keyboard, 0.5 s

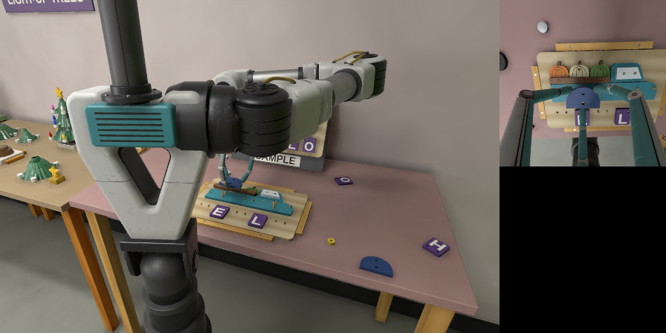R -61 470 800, 1 100 0, 61 -1 -79, 49, tips 0 -30 199, 27 16 199, -27 16 199. Base. Camera 546, -1 47 88, 100 1 0

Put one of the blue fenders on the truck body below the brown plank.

> a9 f15 w1 x15
